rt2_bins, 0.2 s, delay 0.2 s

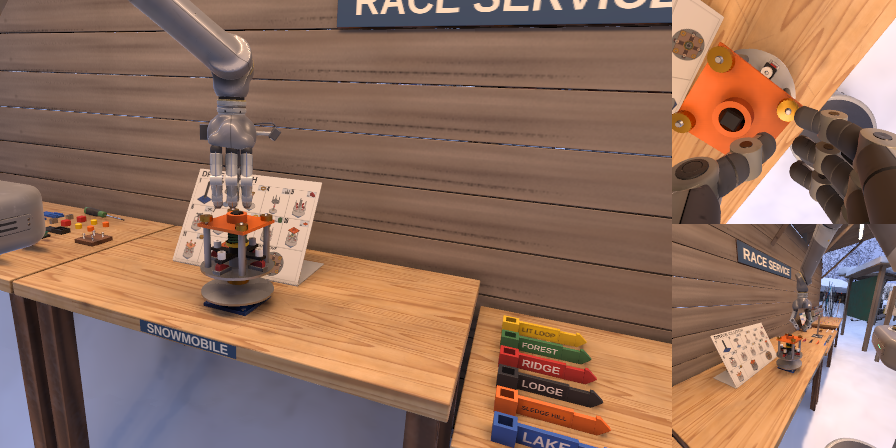R 519 -168 283, 0 0 -100, -85 -52 0, 15, tips 0 -20 176, 30 18 178, 0 18 178, -30 18 178. Base. Camera -290 -714 496, 90 34 -27, 36 -93 5

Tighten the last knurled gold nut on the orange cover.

0 129 134 130 129 129 215 231 128 128 128 128 128 128 128 128 128 128 128 128 128 128 128
